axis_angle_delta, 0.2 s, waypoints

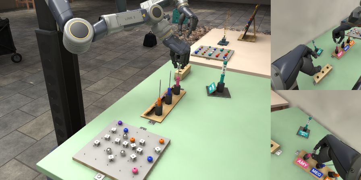R 522 75 129, -2 14 -99, 99 13 0, 4, tips 15 32 124, 16 59 126, 7 44 72, -10 40 64, -21 39 57. L 451 303 205, 1 -41 -91, -93 33 -15, 18, tips 15 -23 124, 15 -71 126, 6 -43 74, -10 -40 66, -21 -39 59. Base. Camera 824 -792 487, -45 76 -47, 86 51 0

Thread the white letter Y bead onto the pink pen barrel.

right position: 0.0 0.0 -2.6; rotation: 0.29 -0.26 0.92 0.1; gripper: 0.1; thumb: 0.0 0.2 -0.1; index: 0.1 -0.2 0.0; middle: 0.0 0.0 0.0; ring: 0.0 0.0 0.0; little: 0.0 0.0 0.0
left position: 0.1 0.0 0.0; gripper: 1.9; thumb: 0.0 0.0 0.0; index: 0.0 0.1 -0.1; middle: 0.0 0.0 0.0; ring: 0.0 0.0 0.0; little: 0.0 0.0 0.0
base: 0.1 0.0 0.0
